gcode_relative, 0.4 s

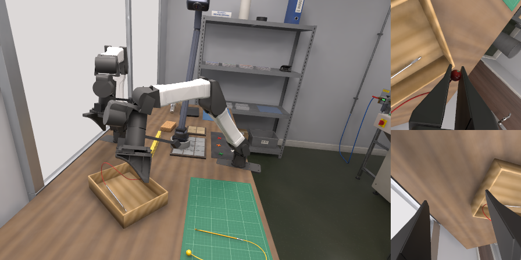R 258 -204 151, 16 -2 -99, 6 100 -1, 75. L 462 35 118, 54 16 -82, 70 45 55, 12. Camera 963 272 511, -90 -19 -38, -24 97 9

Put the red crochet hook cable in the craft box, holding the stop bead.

T2 G91 G1 X-8.5 Y-10.4 Z-71.8 A-1.4 B7.2 C9.2 S9.6
